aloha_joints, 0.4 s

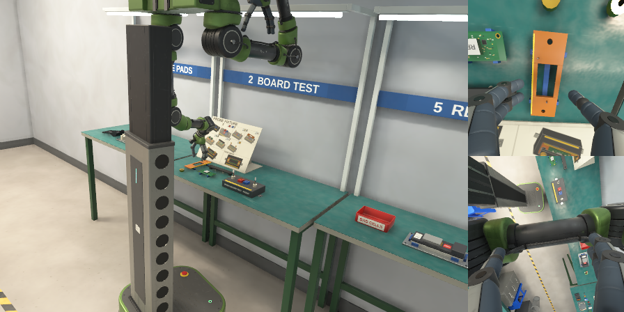R joints -2 77 129 -1 113 1, 266 -212 1620, 0 0 -100, 100 0 0, 126, tips 0 -75 146, 12 74 147, -12 74 147. L joints 18 -4 83 -41 -77 -90, 397 397 865, 0 0 -100, -17 99 0, 69, tips 0 44 145, 12 -42 146, -12 -42 146. Torso joints 823. Base. Camera -719 -1320 1572, 60 73 -32, 79 -61 6
[0.316, -0.062, 1.450, -0.709, -1.337, -1.566, 0.55, 0.000, 0.044, 0.145, 0.012, -0.042, 0.146, -0.012, -0.042, 0.146, -0.033, 1.353, 2.260, -0.022, 1.973, 0.017, 1.00, 0.000, -0.075, 0.146, 0.012, 0.074, 0.147, -0.012, 0.074, 0.147, 0.823, 0.000, 0.000, 0.000]

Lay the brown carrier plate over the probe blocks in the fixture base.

[0.318, -0.040, 1.335, -0.726, -1.266, -1.505, 0.55, 0.000, 0.044, 0.145, 0.012, -0.043, 0.146, -0.012, -0.043, 0.146, -0.033, 1.352, 2.260, -0.022, 1.973, 0.017, 1.00, 0.000, -0.075, 0.146, 0.012, 0.074, 0.147, -0.012, 0.074, 0.147, 0.823, 0.000, 0.000, 0.000]
